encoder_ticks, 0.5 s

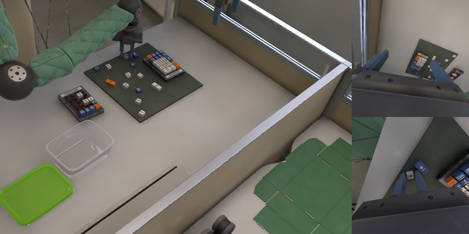R joints 60 21 -86 117 -119 96 -35, 525 101 26, 0 0 -100, 78 63 0, 25. L joints 85 47 -79 98 87 -97 50, 821 259 286, 0 0 -100, 0 -100 0, 110. Torso joints 663. Camera 1389 -927 1088, -35 60 -72, 78 61 13
2725,2285,1069,3384,694,3145,1648,25,3020,2583,1145,3162,3043,939,2621,110,663

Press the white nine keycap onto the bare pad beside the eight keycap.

2727,2283,1068,3386,691,3148,1651,15,3020,2583,1145,3162,3043,939,2621,110,663
